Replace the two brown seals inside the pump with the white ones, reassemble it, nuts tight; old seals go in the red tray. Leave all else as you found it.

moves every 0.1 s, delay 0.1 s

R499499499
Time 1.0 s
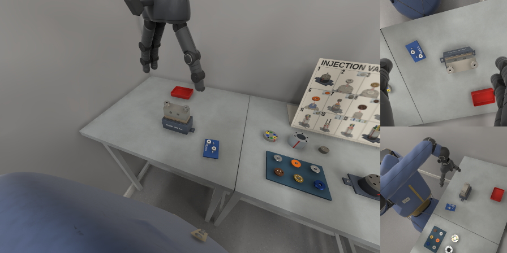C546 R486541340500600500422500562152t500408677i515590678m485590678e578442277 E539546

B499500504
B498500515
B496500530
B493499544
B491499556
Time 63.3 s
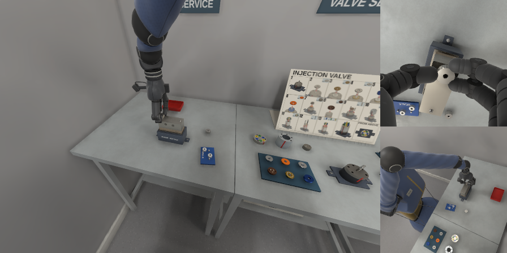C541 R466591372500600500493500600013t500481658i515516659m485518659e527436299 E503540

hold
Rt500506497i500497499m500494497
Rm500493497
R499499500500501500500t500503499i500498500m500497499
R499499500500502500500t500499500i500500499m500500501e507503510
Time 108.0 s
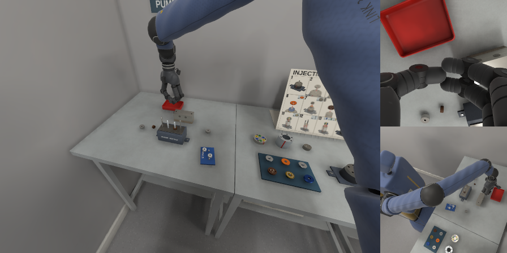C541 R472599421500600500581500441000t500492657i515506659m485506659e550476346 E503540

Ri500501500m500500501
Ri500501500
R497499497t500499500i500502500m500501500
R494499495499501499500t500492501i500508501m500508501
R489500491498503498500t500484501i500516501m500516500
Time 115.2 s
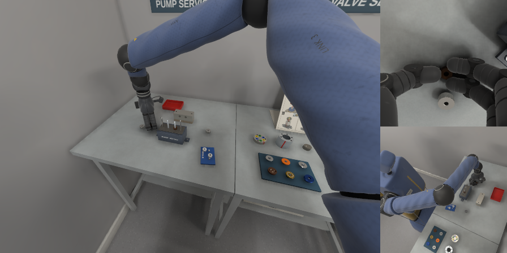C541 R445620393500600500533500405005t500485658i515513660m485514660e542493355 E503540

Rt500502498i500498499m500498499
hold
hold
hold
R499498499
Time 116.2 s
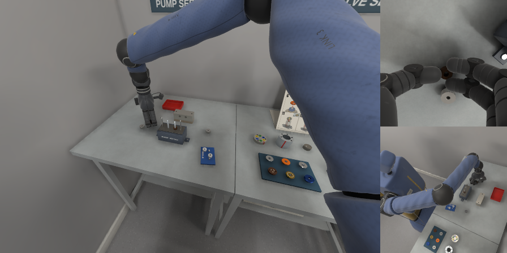C541 R447614396500600500533500406005t500485658i515513659m485513659e543490354 E503540

R520489537500491500500
R524491544500484500500
R525493548501475500500t500502499m500498499e495494497
R525495548501468500500e489492495
R526495548501462500500i500498499e486495496
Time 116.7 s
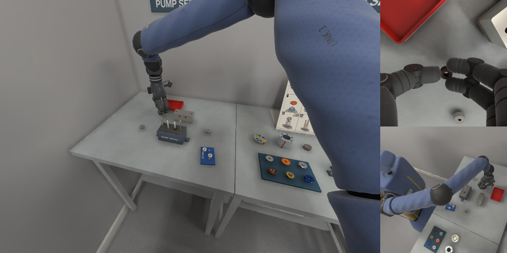C541 R459610419500600499564500423005t500485658i515513659m485513660e542487352 E503540

R525496548501460500500t500503499e485500498
R523495544501465500500m500497499e488508503
R520496538501472499500i500497499e492517508
R515498528501480500500e497520510
R509499517501488500500e499518509
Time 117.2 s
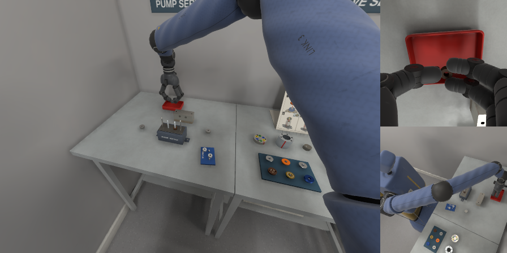C541 R471609441500600499596500470004t500486658i515512659m485513660e538490353 E503540

R504499508e499512506
R500498501501498499500e497507503
Re497505502
hold
hold
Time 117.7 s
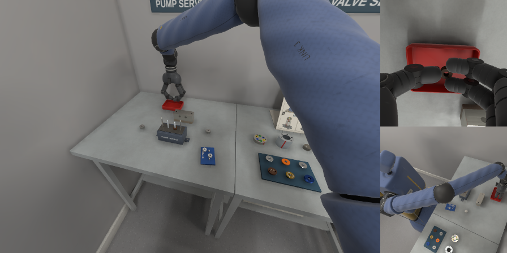C541 R472609443500600500597500476004t500486658i515512659m485513660e539492354 E503540

R498508498500499500500e500512506
R498516497500498500500e502520510
R499520497e503521510
R500516498
R499508498
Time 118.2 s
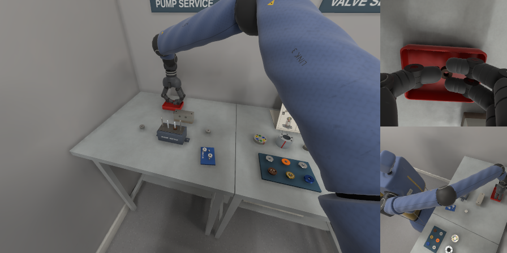C541 R472615442500600500597500477004t500486658i515512659m485513660e540497357 E503540

hold
hold
hold
Rt500498503i500504502
Rt500497503
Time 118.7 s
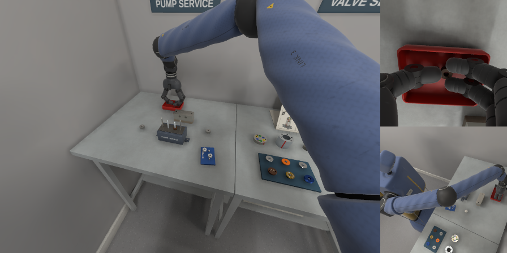C541 R471617442500600500597500477004t500485659i515513660m485513660e541499358 E503540

R499499499t500497503i500504502
Rt500497503i500503502
Ri500498501
Rt500498503i500498501
hold
Ri500498501
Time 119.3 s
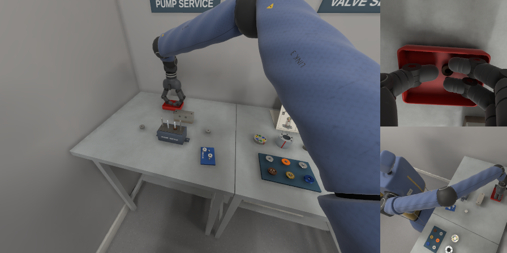C541 R471617442500600500597500477009t500481663i515515662m485511659e541499358 E503540

Ri500498501
hold
Ri500498501
Ri500498501
Ri500498501
Ri500498501
Ri500498501
Ri500498501
hold
Ri500499501
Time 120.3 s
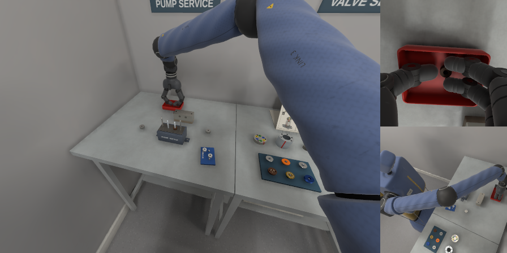C541 R471617442500600500597500477007t500480665i515510665m485511659e541499358 E503540

Ri500500501
hold
Ri500501502
R499496499t500503494i500506494m500505501
R499487499t500500494i500508494m500507502
R500477498m500507501
R501468496i500505498
R503465491500499500500
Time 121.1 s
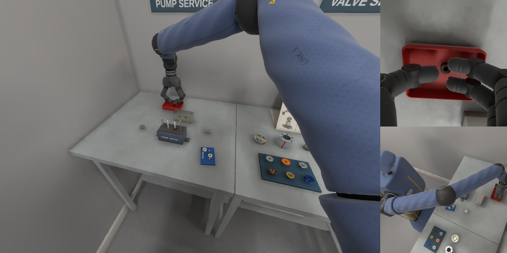C541 R472611442500600500597500477013t500481659i515517661m485517660e541494355 E503540

R507467483
R512473472500499500500
R516478461500499500500
R520483454499498500500
R522488450499498500500
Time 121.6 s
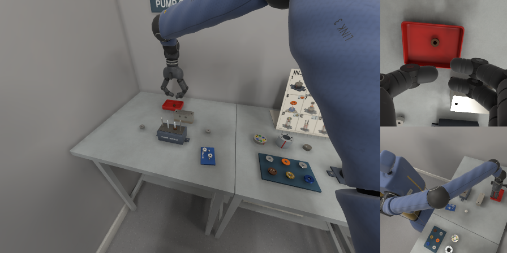C541 R478596429500600501598501479014t500481659i515518660m485518660e557480349 E503540

R522491448499497500500
R522493448499497499500
R522493448498497499500e537485484
R522493448498496500500e537486483
R522493447499496500500
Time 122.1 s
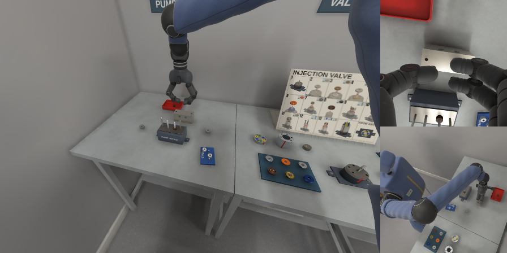C541 R490592402500600501599500484015t500481659i515518660m485518660e580470340 E503540

R523493448499496500500
R523493448498495499500
R522493448498495499500
R521493448499495500500e533492479
R522493448499495500500e533492477
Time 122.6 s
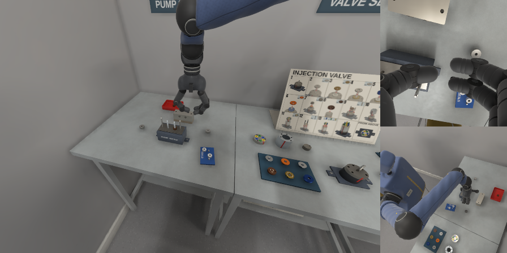C541 R501589378500600501600500492015t500481659i515518660m485518660e596466331 E503540

R523494448498496500500e532494478
R522497449498497499500
R520503452499497499500
R517511459499497499500
R513519468498497500500
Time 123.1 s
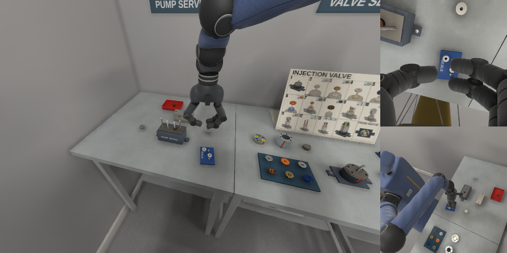C541 R514588350500600502600500500015t500481659i515518660m485518660e614463319 E503540

R509529477498497500500e510514507
R506536484499498500500e503516514
R502539491e498520520
R500537496500499500500
R499528499
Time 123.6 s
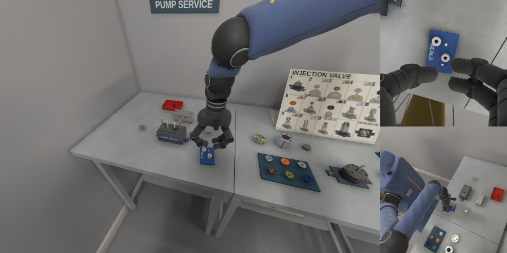C541 R518605340500600500600500503015t500481659i515518660m485518660e615472327 E503540

R500517499
R499507498
hold
hold
hold
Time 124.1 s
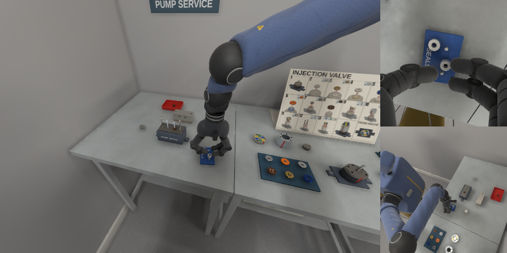C541 R518612340500600500600500504015t500481659i515518660m485518660e614475330 E503540

R500506500
R500512501500499499500
R499513500
R498510499
R499507499e501504503
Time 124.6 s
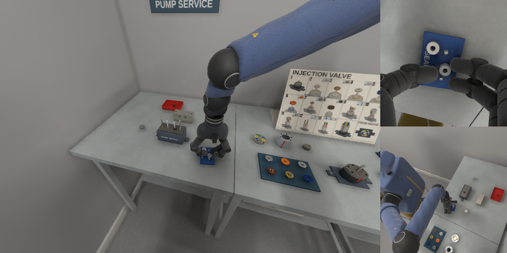C541 R518617340500600500600500505015t500481659i515518660m485518660e612478333 E503540

R500504499
R500501499
R499501499
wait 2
Rt500505500i500496500m500496500
Rt500506500i500495500
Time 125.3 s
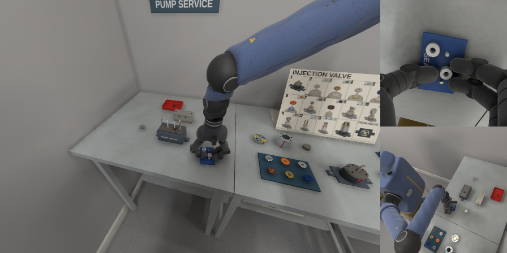C541 R518618341500600500600500505014t500481658i515518660m485518660e612478333 E503540

Rm500495500
Rt500504500i500495500m500495500
Rt500498500i500495500m500501500
Rt500499500i500500499m500499500
Rt500501499i500500499m500499499
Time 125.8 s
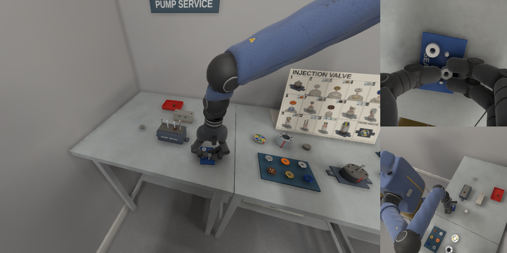C541 R518618341500600500600500505006t500485658i515513660m485514660e612478333 E503540

Rt500503498i500500499m500498499
Rt500503499i500499500
hold
Ri500498500
Rm500497500
hold
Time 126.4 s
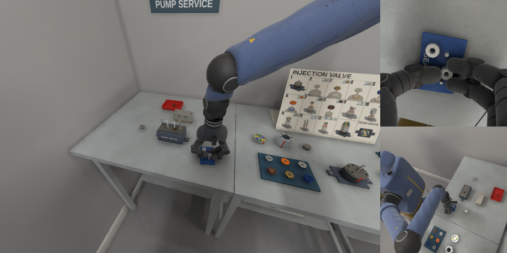C541 R518618341500600500600500505005t500486657i515513659m485514659e612478333 E503540

hold
R499498499m500497499
R499495499
R499488499500501500500
R499480499500502500500
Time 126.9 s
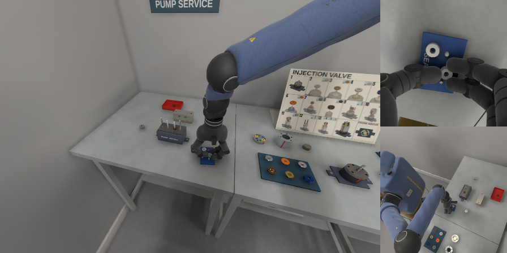C541 R518617341500600500600500505005t500486658i515513660m485514660e612477333 E503540

R499470499500506500500e509485483
R497462500500512500500e508481480
R491458504500520500500e503480482
R484458510500526500500e495482487
R475463517500533500500e485486496
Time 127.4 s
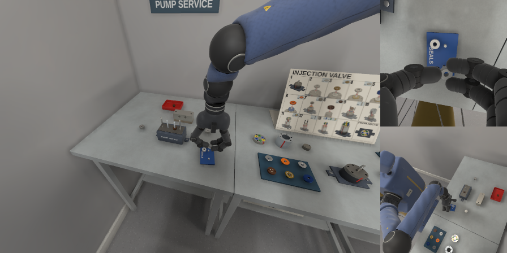C541 R515600342500600500598500482005t500486658i515513660m485514660e613467323 E503540

R468470521500539500500e477491505
R462479525500542500500e469497513
R458485527500543500500e465501518
R456489528500543500500e463505521
R456491529500543500500e462507522
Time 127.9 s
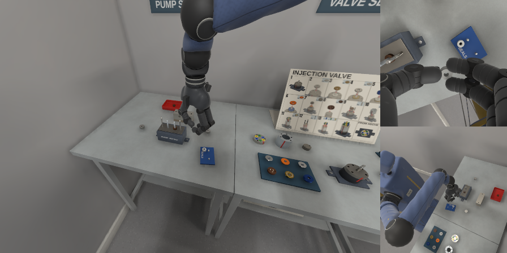C541 R497587355500600500561500421005t500486658i515513660m485514660e596464330 E503540

R457494529500541500500e462509521
R458495528501537500500e463509519
R463499524501531500500e467511518
R470503519501525500500e474512516
R480507512501517501500
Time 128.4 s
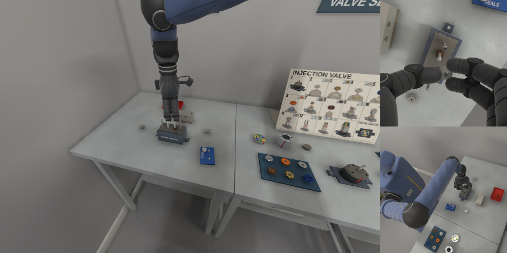C541 R477585369501600499498499400005t500486658i515513660m485514660e577469339 E503540

R489509506501510501500
R495505502501504500500
R498502499501501500500
hold
hold
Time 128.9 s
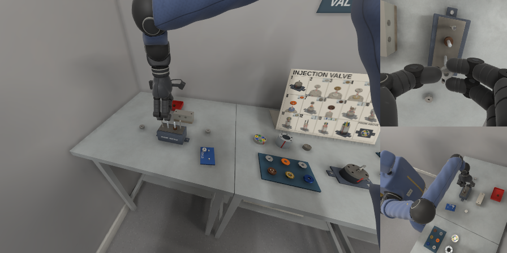C541 R473588372500600500485500401005t500486658i515513660m485514660e575472342 E503540

R500505500
R500510500
R499512500
R499509499
R499506499
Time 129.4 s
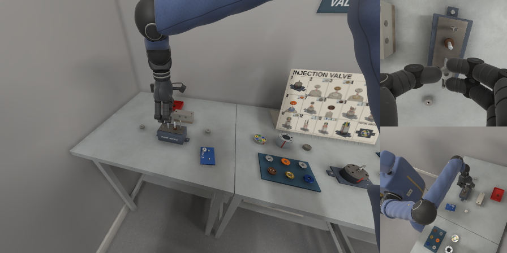C541 R473592372500600500485500401005t500486658i515513660m485514660e575474343 E503540

R499504499
R499504499
R499505499
R499508499
R499511499t500501501
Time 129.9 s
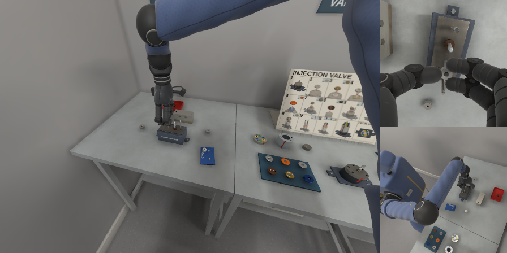C541 R473596372500600500485500401005t500486658i515513660m485514660e575476345 E503540

R499513499
R499514499t500501500e497507505
R499514499t500502499
R499511499
R500506499
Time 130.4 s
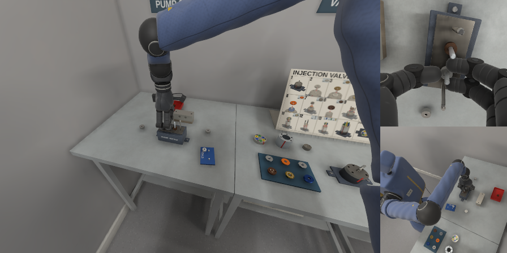C541 R473603372500600500485500401005t500486659i515512660m485513660e574480348 E503540

hold
R499499499
hold
hold
Rt500501500i500499500m500499500
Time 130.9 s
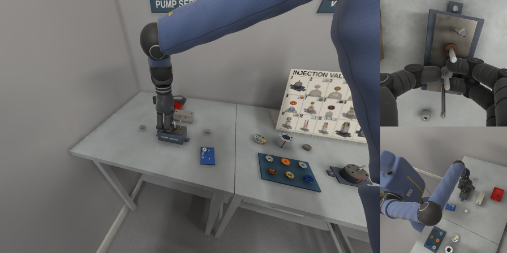C541 R473604372500600500485500401004t500486659i515512660m485513660e574480348 E503540

Rt500499500i500501500m500501500
Rt500498500i500502500m500502500
Rt500496500i500504500m500504500
Rt500496500i500504500m500504500
hold
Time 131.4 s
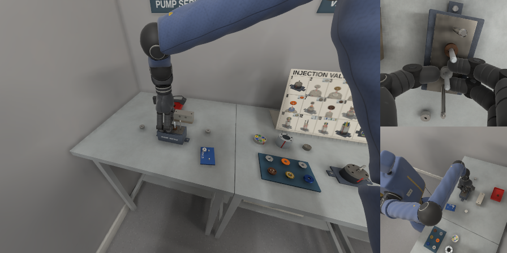C541 R473604372500600500485500401011t500482659i515516660m485517660e574480348 E503540

Ri500502500m500501500
hold
Ri500501500
R499497499
R499492498500501500500
R500487496500502500500
R507489494500507500500
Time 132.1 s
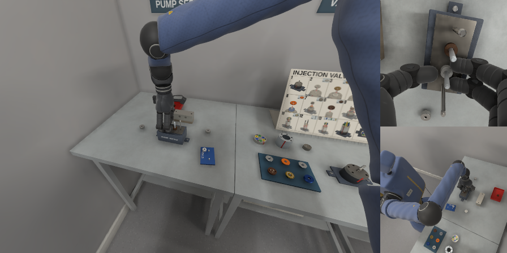C541 R473602372500600500484500401014t500481659i515518660m485518660e575479347 E503540

R515494492500512499500
R518500493500513499500
R516504495500511500500
R509508498500507500500
R503509500
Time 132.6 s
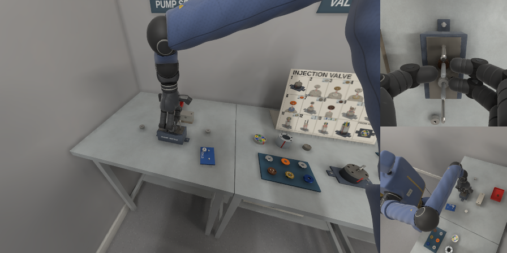C541 R480601369500600500467500406015t500481659i515518660m485518660e582480346 E503540

R499508500e498504503
R499505500e499502502
R500502500e500502501
R500501499
hold
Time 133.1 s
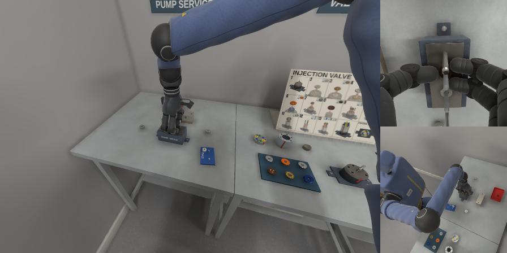C541 R481605370500600500465500406014t500481658i515518660m485518660e582482347 E503540

Ri500501501
Rt500504501i500497501m500497501
Ri500496501m500496501
Rt500504500m500496500
Rt500499500i500495500m500495500
Ri500495500m500495500
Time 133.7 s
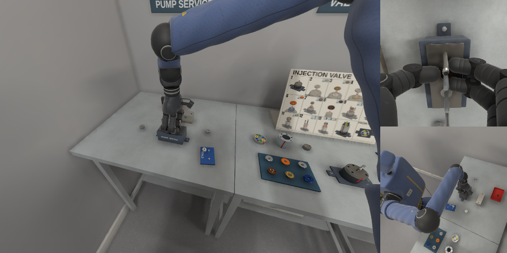C541 R481605370500600500465500406008t500484659i515515660m485515660e582481347 E503540

Ri500495500m500495500
Ri500495500m500495500
Ri500499500m500499500
Rt500502499i500499499m500499499
Rt500504498i500499498m500498498
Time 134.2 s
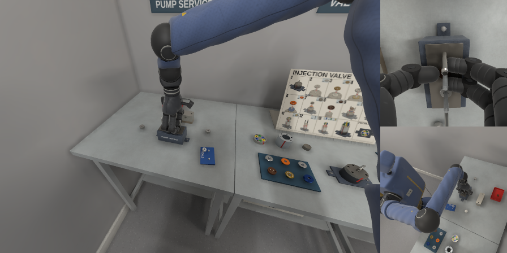C541 R481605370500600500465500406005t500482659i515510660m485510660e582481347 E503540

Ri500498499m500498499
Rt500504499m500497499
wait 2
R499499499
R499496499
R499492499
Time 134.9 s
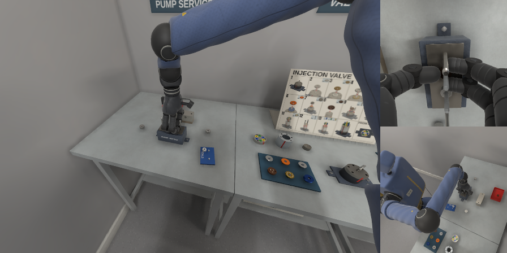C541 R481604370500600500465500406004t500484658i515510660m485511660e582481347 E503540

R499488499
R499486499
R499484499
R498483499
R498483499
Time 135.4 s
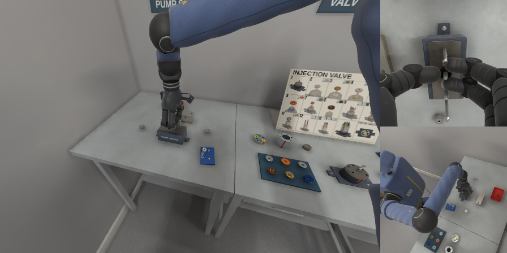C541 R481597370500600500465500406004t500484658i515510660m485511660e583478344 E503540

R499483499
R499481499
R499481499e501490493
R499484499e500491493
R499490499
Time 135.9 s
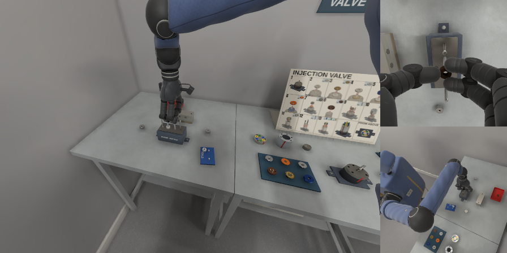C541 R481589370500600500465500406004t500484658i515510660m485511660e583474342 E503540

hold
hold
hold
R498495504
R497491511
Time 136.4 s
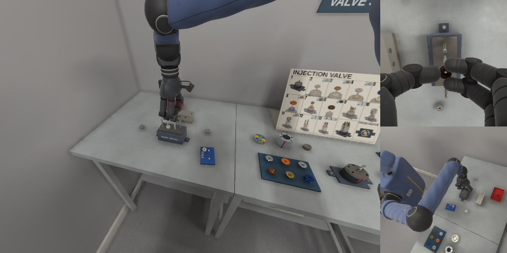C541 R481587370500600500465500406004t500484658i515510660m485511660e583472340 E503540

R495494523500497500500
R494502534500492500500
R493510544500483500500e479505509
R492514550501473500500e472502507
R491515550501464500500e467498503
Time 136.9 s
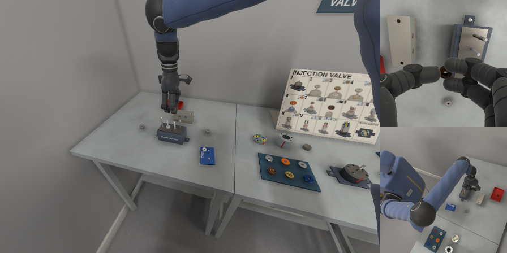C541 R478590390500600499488499401004t500484658i515510660m485511660e574473343 E503540

R492515548501459500500e465499503
R492514548502458500500e465502505
R492516548502457501500e464506506
R492517549502456501500
R492517550502455500500
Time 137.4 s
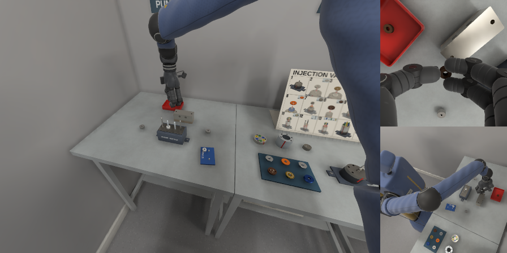C541 R474599416500600499561499421004t500484658i515510660m485511660e554474345 E503540

R492516547502457500500e462519511
R492516543501459500500e470528516
R494515534501467500500e479529516
R496514523502477500500e488526514
R497509512502487500500e495518509
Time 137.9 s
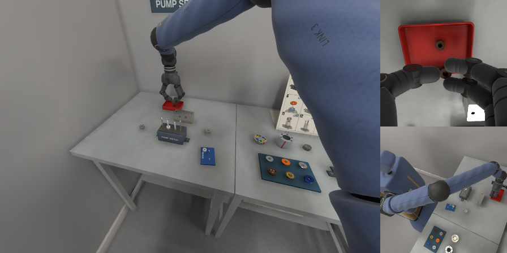C541 R471608436500600499596499473004t500484658i515510660m485511660e540486351 E503540

R499503504
hold
hold
hold
R499507499e503514507
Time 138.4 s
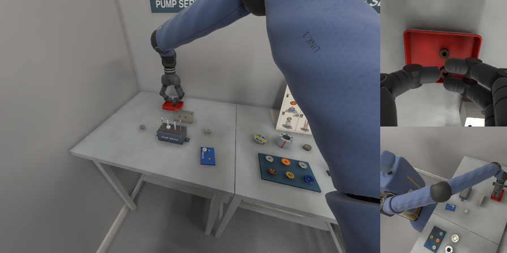C541 R471609438500600500597500477004t500484658i515510660m485511660e540487352 E503540

R499516499e506522512
R500520499e505521511
R499516499
R499508498
hold
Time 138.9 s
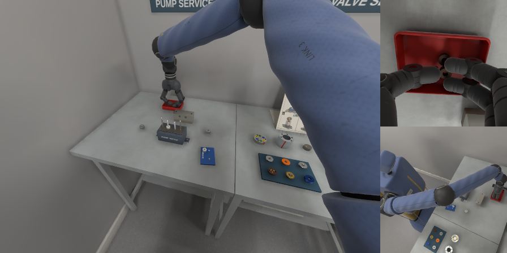C541 R471617437500600500597500477004t500484658i515510660m485511660e542493355 E503540

R499499499
hold
Rt500500502i500497499m500504502
Rt500502502
Rt500502502m500504502
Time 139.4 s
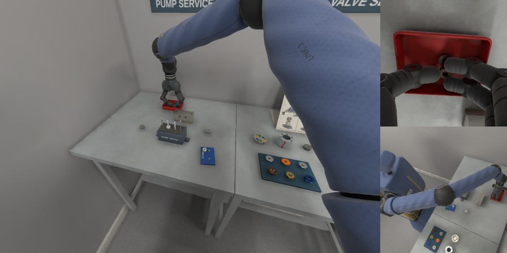C541 R471617437500600500597500477004t500484660i515509659m485513661e542494356 E503540

Rt500501502m500504502
Rt500498503m500504502
Rt500496503m500501501
Rt500496503m500498501
Rm500498501
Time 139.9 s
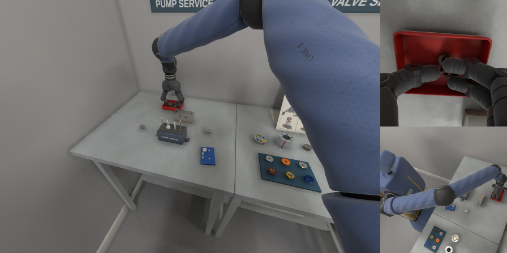C541 R471617437500600500597500477007t500482663i515508659m485516663e542494356 E503540

Rt500498502m500498501
Rm500498501
hold
Rm500498501
Rm500498501
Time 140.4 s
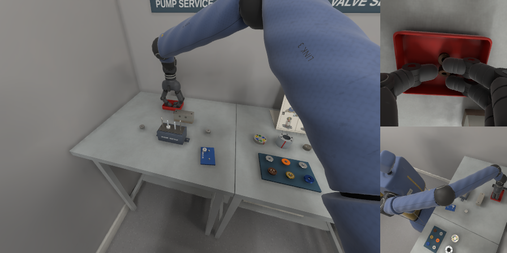C541 R471617437500600500597500477008t500480665i515508659m485514665e542494356 E503540

Rm500498501
Rm500498501
Rm500498501
Rm500498501
hold
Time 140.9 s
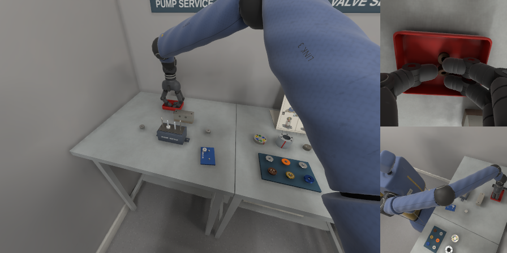C541 R471617437500600500597500477006t500480665i515508659m485511666e542494356 E503540

R500498499t500507493i500503501m500500494
R500491499t500500493i500510501m500507493
R499482499i500510501
R500474497m500507498
R501471493
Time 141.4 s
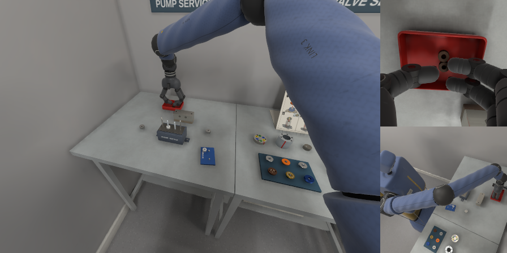C541 R471611437500600500597500477013t500481659i515517660m485516660e542490354 E503540

R506471484
R511475474
R517479463
R520483455
R522486451
